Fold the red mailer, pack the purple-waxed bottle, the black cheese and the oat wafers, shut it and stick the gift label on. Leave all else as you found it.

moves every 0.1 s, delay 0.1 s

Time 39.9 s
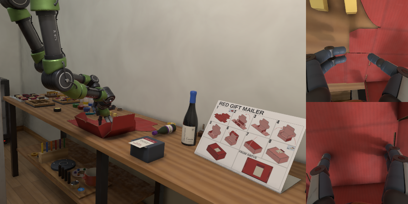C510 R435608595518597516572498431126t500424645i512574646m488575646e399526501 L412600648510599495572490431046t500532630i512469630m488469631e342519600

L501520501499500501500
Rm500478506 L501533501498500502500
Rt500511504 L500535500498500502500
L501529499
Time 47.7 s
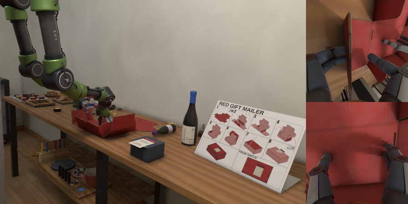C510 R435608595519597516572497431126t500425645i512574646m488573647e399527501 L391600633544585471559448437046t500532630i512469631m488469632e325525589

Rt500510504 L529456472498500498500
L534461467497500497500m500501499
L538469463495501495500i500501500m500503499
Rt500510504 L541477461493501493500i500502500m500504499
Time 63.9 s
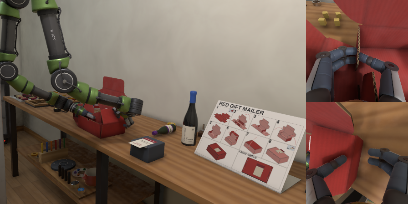C510 R459589574487572568576551461045t500469629i512531631m488531631e407526495 L409601625567549556564499424000t500508629i512493630m488493629e306527560

R474509524496502500500
R480512518489507493500
R487512513483511486500
R493512509479514481500t500499501
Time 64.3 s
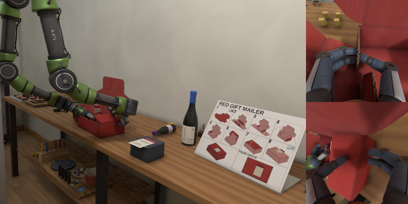C510 R451591582485573567576552460046t500468629i512531631m488531631e404526496 L409601625567549556564499424000t500508629i512493630m488493630e306527560

R498512507477516478500
R500515505477516477500
R502516504478516477500i500496500m500496500
R501515504485512482500i500495500m500495500
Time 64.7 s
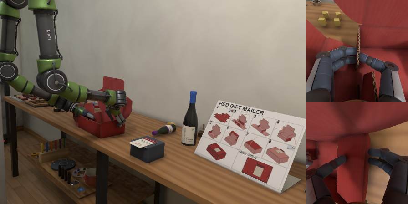C510 R450597584515588544575519437047t500467630i512531631m488531631e394528491 L409601625567549556565499424000t500508629i512493630m488493630e306527560

R501512503493507488500i500495500m500495500
R501510501499503494500t500504499i500498500m500498500
R501510499501501496500t500511496i500494498m500494498
R501510498502500497500t500516493i500489496m500489496
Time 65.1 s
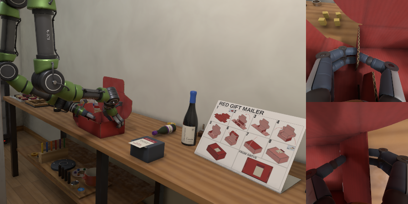C510 R451600584530589534571503429044t500468630i512529631m488529631e393528490 L409601625567549556565499424000t500508629i512493630m488493630e306527560

R502510498503500497500t500515493i500488495m500488495
R501511497503500498500t500512495i500486496m500486496
R501512497502500498500t500507499i500486497m500486497
R500512497502500498500t500505500i500487498m500487498
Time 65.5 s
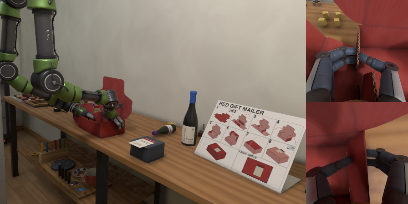C510 R453602584534587536571502429020t500483623i512521627m488521627e392528489 L409601625567549556564499424000t500508629i512493630m488493630e306527560

R500513497502500498500t500505500m500488498
R500514497502500498500
R500514497502500498500t500506497i500492498m500492498
R500512497502500498500t500508497i500490498m500490498
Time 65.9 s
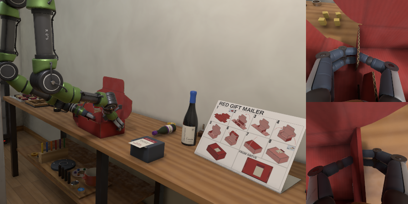C510 R454604583537585538570502429013t500486624i512516627m488516627e392528489 L409601625567549556565499424000t500508629i512493630m488493630e306527560

R500509497502500498500
Rm500491498
R499507498501500499500t500507498i500491497m500491497
R498507498502500498500i500491497m500491497
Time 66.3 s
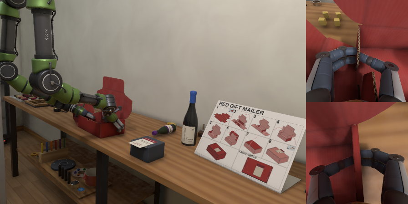C510 R454605582539583540570501429008t500488623i512513628m488514627e391528488 L409601625567549556565499424000t500508629i512493630m488493630e306527560

R498508498503500498500t500507498
hold
hold
R498507499501499500500t500507498i500491497m500491497
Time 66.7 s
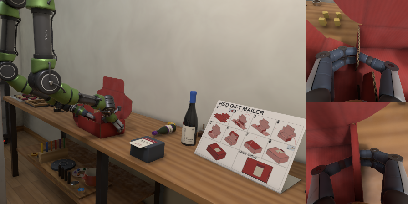C510 R455605582541581541570501429005t500490623i512512627m488512627e391528487 L409601625567549556565499424000t500508629i512493630m488493630e306527560

hold
hold
hold
hold
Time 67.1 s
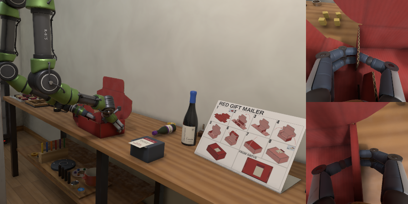C510 R455606582542581542570501429004t500490624i512512628m488512627e391528487 L409601625567549556565499424000t500508629i512493630m488493630e306527560

R498509499
R498510499
hold
hold
R498508498
R498507498
hold
hold
R498507499
hold
Rt500507497i500490497m500490497
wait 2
R498510499
R498512499
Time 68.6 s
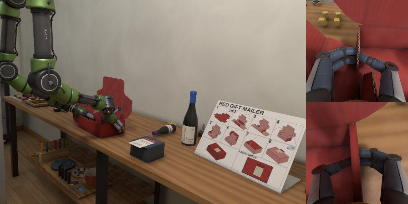C510 R455606582542581542570501429004t500490624i512511629m488511628e391528487 L409601625567549556565499424000t500508629i512493630m488493630e306527560

R498513499
R498512499
R498507499
R498503499
R498504499 Li500512490m500506499
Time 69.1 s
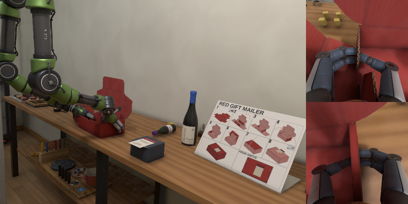C510 R455606582542581542570501429004t500490624i512511629m488511628e391528487 L409601625567549556565499424000t500508629i512493630m488493630e306527561

R499506499
hold
hold
hold
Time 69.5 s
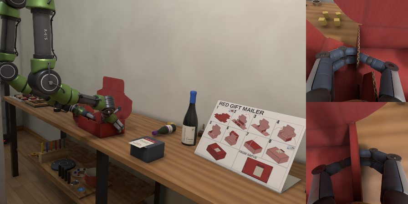C510 R455606582542581542570501429004t500490624i512511629m488511629e391528487 L409601625567549556565499424000t500508629i512493630m488493631e306527560

R499509499500500499500
R498512499500501498500t500505499i500494497m500493498 Lt500492495i500510491m500504499
R498515499t500503500i500495498m500495498 Lt500493496i500510492m500503499
R498518499t500502500i500496498 Lt500495497i500507494m500502499
R498519499501500499500t500502500m500496499 L499503499498500503500t500498499i500503499m500501500
